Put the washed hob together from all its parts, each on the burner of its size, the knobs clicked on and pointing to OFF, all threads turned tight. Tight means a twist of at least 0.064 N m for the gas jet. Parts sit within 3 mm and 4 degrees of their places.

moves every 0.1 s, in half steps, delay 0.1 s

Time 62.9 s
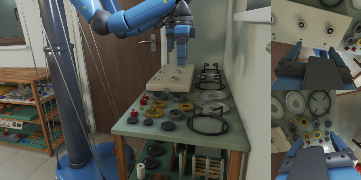C519 R538535432500600500469500405094e463495454 L549540555500600500469500405094e473506567

hold
B500501496
B500502485
B500504470
B499506456
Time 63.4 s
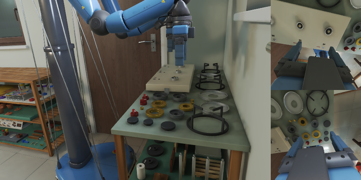C519 R534535428500600500465500406094e460495453 L550541549500600500465500406094e476506565

B499508446
B499509437
B500510432
B500510429
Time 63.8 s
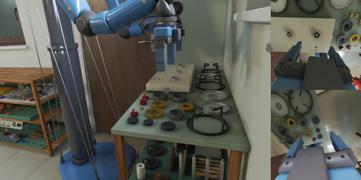C519 R514535410500600500448500415094e446495449 L553540527500600500448500415094e483506556

B500510431
R500500500 L500500500 B499509436
B499507444
B500506453
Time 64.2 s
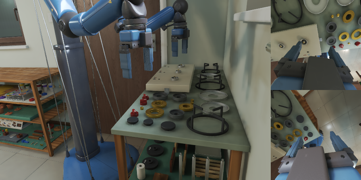C519 R493535397500600500433500425094e435495447 L552541505500600500433500425094e487506547

B500505466
B500503481
hold
hold
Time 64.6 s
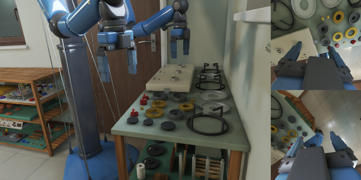C519 R481535392500600500427500432094e426495447 L550540494500600500427500432094e490506541

hold
hold
hold
R490502510 L488504494500496500500
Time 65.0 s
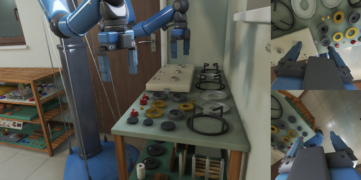C519 R482535392500600500427500431094e427495447 L550540494500600500427500431094e490506541

R478506521 L477510485500492500500
R461512538 L458520473500484500500
R443518554 L437530461500476500500
R431522565 L424534453500472500500
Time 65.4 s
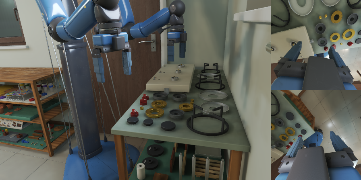C519 R475537398500600500427500431094e422498451 L543544489500600500434500425094e487507541

R426524568 L419536450500472500460
R425524571 L421536449500470500460
R425522571 L419540450498470501460
R427518570 L421540449498470501460
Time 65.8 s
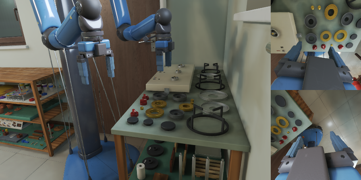C519 R459543414500600500427500431094e407507466 L525552478500600501453501412085e480508542

R427514573 L421538449498470501460
R425510574 L421536449498470501466
R424506572 L425534451500472500500
R423504571 L435530458500476500500
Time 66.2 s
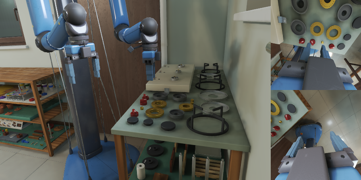C519 R440545432500600500427500431094e387510487 L506562466500600501476501403030e476508539

R424502572 L449524467497480500500
R425500571 L468514479498486501500
R425500571 L482508488498492501500
R430500568 L494504495
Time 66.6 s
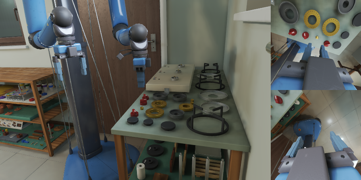C519 R425546445500600500427500432094e375508500 L498566460500600501487501401030e475508537

R438500562
R456500544
R472500525
R487500512 L499500498
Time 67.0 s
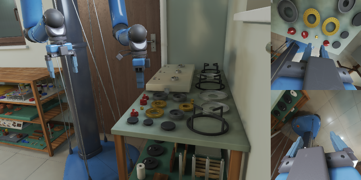C519 R413546458500600500427500432094e361499517 L497566460500600500488500401030e475508537

hold
hold
hold
R500500500
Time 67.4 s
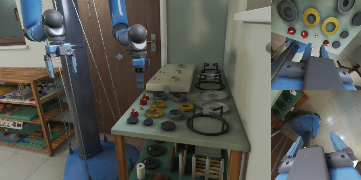C519 R413546458500600500427500432094e360498517 L497566460500600500487500401030e475508537

R500510500e502510499 L500508500e502508499
R500524500e500526500 L500524500e502524499
R500538500e500538500 L500538500e500538500
R500548500e498542501 L500548500e500542500
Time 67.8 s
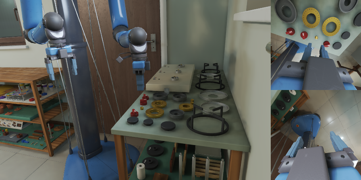C519 R413550458500600500427500432094e360501517 L497570460500600500487500401030e475510537

R500552500e500540503 L500552500e500542500
R500544500e500540500 L500544500e500540500
R500538500e500540500 L500538500e500540500
R500536500e500540500 L500536500e500540500
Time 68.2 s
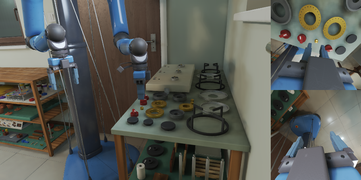C519 R413561458500600500427500431094e360512517 L497582460500600500487500401030e475522537

R500530500e502540499 L500528500e500540500
R500514500e502530499 L500514500e500528500
hold
hold
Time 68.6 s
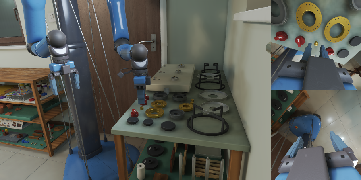C519 R413565458500600500427500431094e360518517 L497586460500600500487500401030e475528537

hold
hold
L500510500
L499520498
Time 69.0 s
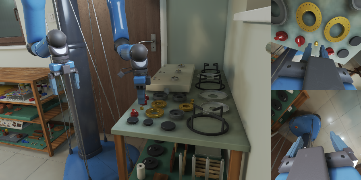C519 R413565458500600500427500432094e360518517 L497586460500600500487500401030e475528537

L499528498
L499532498
L499528498
L500520500
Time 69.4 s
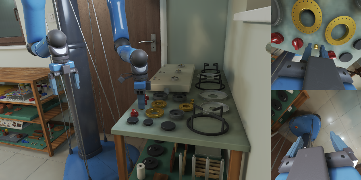C519 R413565458500600500427500431094e360518517 L497593460500600500487500401030e475527536

L500512500
hold
hold
L500500500500500500470
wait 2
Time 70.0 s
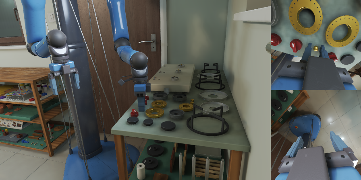C519 R413565458500600500427500431094e360518517 L497594460500600500487500401030e475527536

hold
hold
hold
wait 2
L501486502
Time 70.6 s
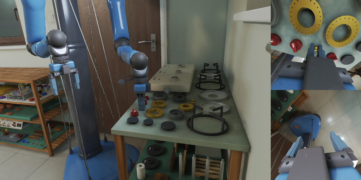C519 R413565458500600500427500431094e360518517 L497594460500600500487500401015e475527536

L505470506
L511454515500496500500
L516442523500490500500
L525430534500486500500
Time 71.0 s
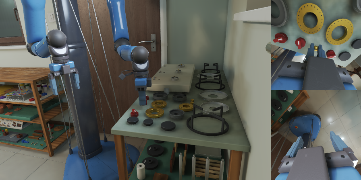C519 R413565458500600500427500431094e360518517 L499587462500600499490499401015e475528538

L533422545503484500500
L539430554503486500500
L540446555500486500500
L534466547500484500500
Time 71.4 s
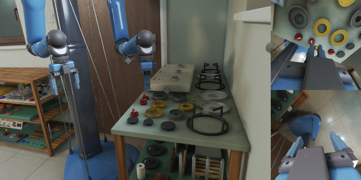C519 R413565458500600500427500431094e360518517 L507570474500600499502499400015e475529545

L529480541502482499500
L536488550502474499500
L548492566503466500500
L558496577500464500500
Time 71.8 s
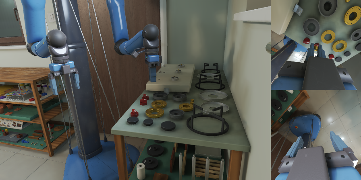C519 R413565458500600500427500431094e360518517 L516566485500600500522500402015e474530549

L562498586500464500500
L564500589502466499500
L564500589502466499500
L565500586502464499500
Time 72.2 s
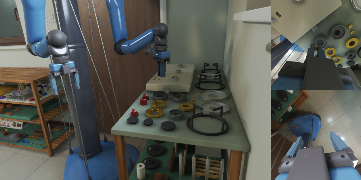C519 R413565458500600500427500431094e360518517 L528566502499600499544500410015e472530554

L565500586502464499500
L565500586502466499500
L562502583502468499500
L552502569502472499500
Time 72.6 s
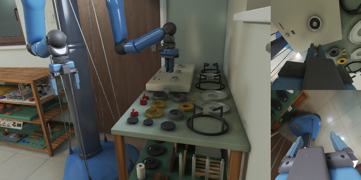C519 R413565458500600500427500432094e360518517 L542566521499600499567500425015e473530555

L538500549502478499500
L523500532502482499500
L516502523502486499500
L516506518500492500500
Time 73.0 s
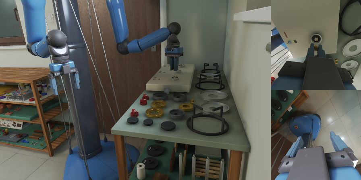C519 R413565458500600500427500432094e360518517 L549567531500600500578500438015e476530555

L516510518
L511512515
L506512508502500499500
L502508503
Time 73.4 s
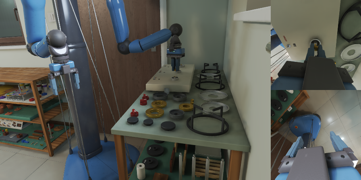C519 R413565458500600500427500431094e360518517 L552569535500600500579500439015e477530555

hold
hold
L495508494
L489518488
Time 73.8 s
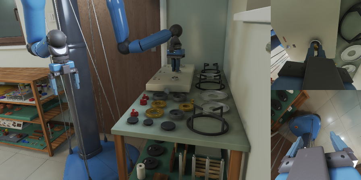C519 R413565458500600500427500431094e360518517 L552570535500600500580500439015e477530555

L490522490
L494520492
L498516497
L499514498
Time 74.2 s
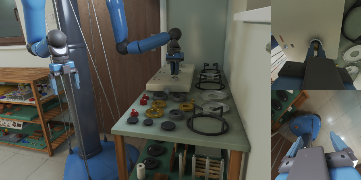C519 R413565458500600500427500431094e360518517 L550575533500600500580500439015e475530555

L500514500
L500512500
L498508501
L500502500
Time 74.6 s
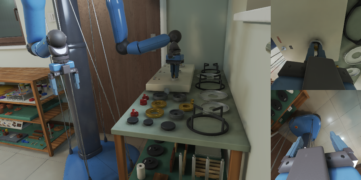C519 R413565458500600500427500431094e360518517 L550577533500600500580500439015e475530555

hold
hold
R500500500 L500502500500516500500
L500502500500536500500
L500502500500566500500
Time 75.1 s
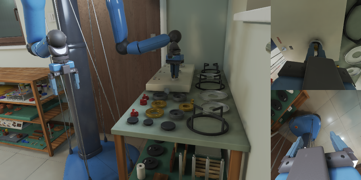C519 R412565458500600500427500431094e360518517 L550577533500600500577500436014e475530555

L500502500500594500500
L500502500500604500500
L500502500500608500500
L500502500500608500500
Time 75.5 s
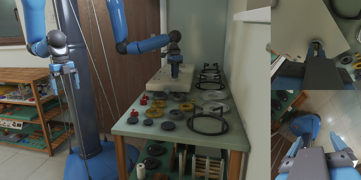C519 R412565458500600500427500432094e360518517 L550577533500600500514500401014e475530555

L500502500500608500500
L500502500500608500500
L501502502500608500500
L501502502500608500500
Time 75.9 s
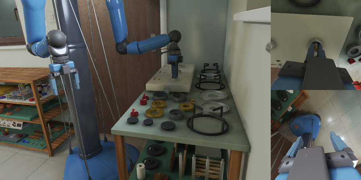C519 R412565458500600500427500432094e360518517 L550577533500600500437500422014e475530556

L501502502500608500500
L501502502500608500500
L501502502500606500500
L501502502500608500500
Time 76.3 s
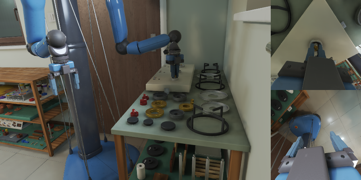C519 R412565458500600500427500432094e360518517 L550577533500600500402500482014e475530555

L501502502500608500500
L501502502500608500500
L501502502500608500500
L501500502500608500500
